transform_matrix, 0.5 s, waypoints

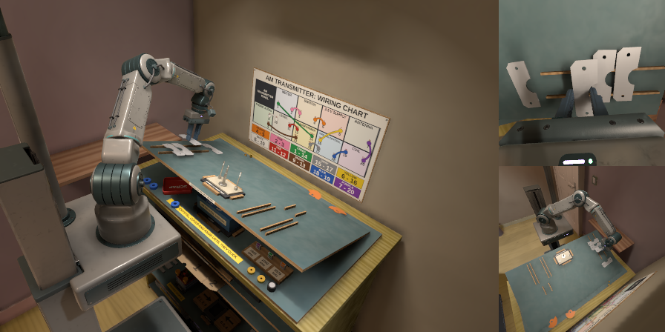R 520 329 985, -31 -1 -95, -95 -6 31, 29. Base. Camera -188 -739 1700, 59 59 -56, 73 -68 7
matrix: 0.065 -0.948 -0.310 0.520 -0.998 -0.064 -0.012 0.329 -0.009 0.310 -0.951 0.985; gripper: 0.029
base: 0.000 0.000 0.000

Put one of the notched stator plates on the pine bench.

matrix: 0.774 -0.625 -0.101 0.418 -0.633 -0.767 -0.103 0.418 -0.013 0.143 -0.990 1.033; gripper: 0.024
